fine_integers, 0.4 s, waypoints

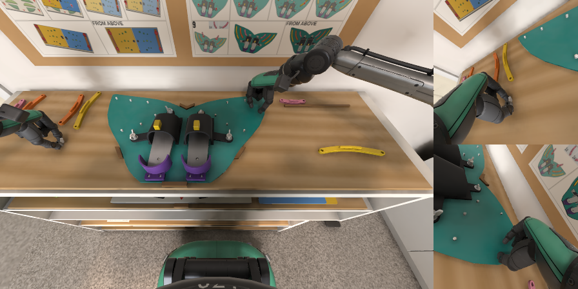R 564 -127 31, 0 0 -100, 72 70 0, 10, tips 15 30 124, 15 64 126, 7 44 74, -10 40 66, -22 39 59. L 429 441 28, 0 0 -100, -97 -24 -1, 2, tips 15 -35 124, 16 -59 126, 7 -44 67, -10 -40 59, -21 -40 54. Base. Head 0 43. Camera 173 0 384, 57 0 -82, 0 -100 0
56436,-12699,3105,12205,28924,50,952,1487,2951,12394,1521,6418,12554,658,4388,7397,-972,4001,6616,-2161,3942,5905,42909,44097,2767,-24731,19311,-50,164,1502,-3471,12428,1580,-5851,12558,663,-4418,6723,-955,-4016,5898,-2136,-4047,5384,0,0,0,-3,7479

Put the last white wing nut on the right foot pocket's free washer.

56441,-12717,3028,12210,28926,42,1030,1478,2940,12383,1432,6427,12472,652,4383,7401,-975,4031,6602,-2144,3943,5909,43356,42647,6977,-24256,19792,24,0,1632,-4638,12057,1762,-4735,12187,666,-4423,6314,-1053,-4165,5599,-2146,-4169,5105,2,3,3,-4,7459
